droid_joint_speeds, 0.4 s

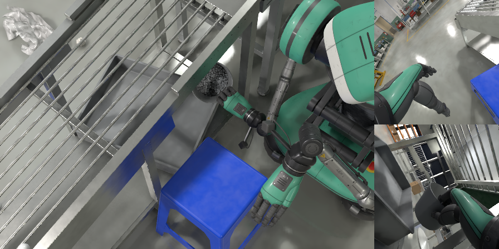R joints 0 12 -13 77 -70 -102 107, 216 -445 193, -36 -76 -55, 34 -65 68, 0, tips 16 40 124, 23 56 125, 4 50 125, -12 50 122, -27 56 109. L joints 101 13 -50 106 37 -115 60, 596 -9 674, 0 0 -100, -100 0 0, 96, tips 15 12 123, 21 -106 124, 4 -106 125, -13 -107 122, -28 -104 102. Torso joints 14. Camera 1033 158 1972, -32 -32 -89, -64 77 -4

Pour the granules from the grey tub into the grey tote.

[0.23, 0.05, 0.08, -0.33, 0.16, 0.07, -0.52, 1.00, 0.000, 0.000, 0.000, 0.000, 0.000, 0.000, 0.000, 0.000, 0.000, 0.000, 0.000, 0.000, 0.000, 0.000, 0.000, 0.00, 0.00, 0.00, 0.00, 0.00, 0.00, 0.00, 0.00, 0.000, 0.000, 0.000, 0.000, 0.000, 0.000, 0.000, 0.000, 0.000, 0.000, 0.000, 0.000, 0.000, 0.000, 0.000, 0.000]
